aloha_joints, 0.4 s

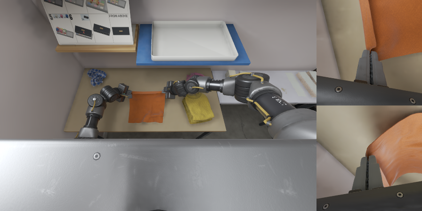R joints 58 19 -103 76 -19 -22 37, 581 -39 887, 41 44 -80, -90 10 -42, 2. L joints 11 9 -2 83 -40 -48 104, 577 205 886, 56 -31 -77, -66 39 -64, 2. Torso joints 943. Base. Head 0 64. Camera 113 0 1618, 44 0 -90, 0 -100 0
[0.184, 0.162, -0.042, 1.457, -0.696, -0.840, 1.822, 0.02, 1.016, 0.334, -1.794, 1.319, -0.332, -0.391, 0.647, 0.01, 0.943, 0.000, 0.000, 0.000, 0.001, 1.116]

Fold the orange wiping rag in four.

[0.282, 0.144, -0.075, 1.271, -0.639, -0.852, 1.786, 0.00, 0.981, 0.264, -1.817, 1.164, -0.262, -0.381, 0.577, 0.00, 0.943, 0.000, 0.000, 0.000, 0.001, 1.115]
